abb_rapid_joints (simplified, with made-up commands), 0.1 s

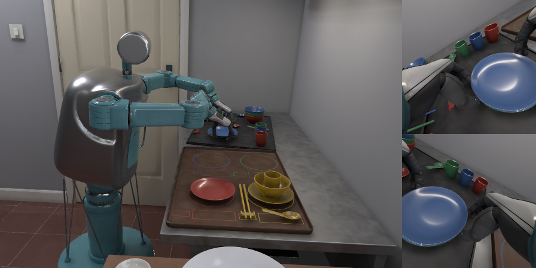R joints 103 -12 -92 80 50 -84 110, 537 174 38, 2 26 -97, 98 -18 -3, 44, tips 13 17 124, 20 76 125, 4 76 125. L joints 97 78 -84 114 74 -51 47, 550 327 38, -2 -26 -96, -100 -1 3, 45, tips 13 -17 124, 21 -77 125, 4 -77 125. Torso joints 155. Base. Camera 469 -1244 553, -2 94 -34, 100 4 3
T_ROB_R: MoveAbsJ [103.3,-11.9,-92.1,79.9,49.6,-84.1,110.3], v10, fine, tool0;
T_ROB_R: g_MoveTo 44.3;
T_ROB_R: Set_thumb [13.0,17.0,124.5];
T_ROB_R: Set_index [20.1,76.4,125.5];
T_ROB_R: Set_middle [4.2,76.1,125.1];
T_ROB_L: MoveAbsJ [96.5,78.4,-84.2,114.0,73.7,-51.3,46.5], v10, fine, tool0;
T_ROB_L: g_MoveTo 44.5;
T_ROB_L: Set_thumb [13.4,-17.1,124.2];
T_ROB_L: Set_index [20.8,-76.6,125.4];
T_ROB_L: Set_middle [4.2,-76.6,125.2];
Set_torso [155.3];
Set_base [0.0,0.0,0.0];

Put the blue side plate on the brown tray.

T_ROB_R: MoveAbsJ [103.2,-12.9,-92.0,78.7,49.6,-84.1,110.1], v50, fine, tool0;
T_ROB_R: g_MoveTo 43.6;
T_ROB_R: Set_thumb [15.1,17.0,124.7];
T_ROB_R: Set_index [20.9,75.9,125.5];
T_ROB_R: Set_middle [4.2,76.0,125.2];
T_ROB_L: MoveAbsJ [96.5,78.2,-84.2,114.7,73.2,-51.5,47.5], v50, fine, tool0;
T_ROB_L: g_MoveTo 44.2;
T_ROB_L: Set_thumb [15.2,-17.7,124.4];
T_ROB_L: Set_index [21.3,-76.3,125.5];
T_ROB_L: Set_middle [4.3,-75.7,125.1];
Set_base [0.0,0.2,0.0];
